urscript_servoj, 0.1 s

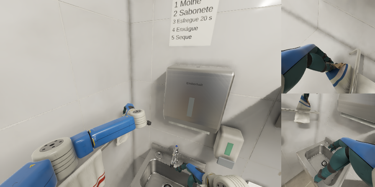R joints -1 10 4 130 -153 84 -156, 487 -181 1141, 8 45 -89, 99 -10 4, 96, tips 15 -12 123, 21 106 124, 4 106 125. L joints 74 24 -62 67 -1 -81 68, 799 93 1299, 49 43 -75, -80 -13 -59, 0, tips 14 -39 125, 22 -51 126, 4 -51 125. Torso joints 861. Base. Head 0 21. Camera 147 -1 1691, 94 0 -35, 0 -100 0
servoj([-0.0102, 0.1791, 0.0662, 2.2638, -2.6628, 1.4710, -2.7310]) # right
rq_move(0) # right
set_thumb([0.015, -0.012, 0.123]) # right
set_index([0.021, 0.106, 0.124]) # right
set_middle([0.004, 0.106, 0.125]) # right
servoj([1.2850, 0.4154, -1.0808, 1.1748, -0.0184, -1.4189, 1.1943]) # left
rq_move(255) # left
set_thumb([0.014, -0.039, 0.125]) # left
set_index([0.022, -0.051, 0.126]) # left
set_middle([0.004, -0.051, 0.125]) # left
set_torso([0.861])
set_base([0.000, 0.000, 0.0000])
set_head([-0.0008, 0.3599])

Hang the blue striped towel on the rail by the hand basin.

servoj([1.2811, 0.4360, -1.0580, 1.1330, -0.0155, -1.3720, 1.1983]) # left
set_thumb([0.019, -0.077, 0.106]) # left
set_index([0.018, -0.026, 0.113]) # left
set_middle([0.005, -0.040, 0.119]) # left
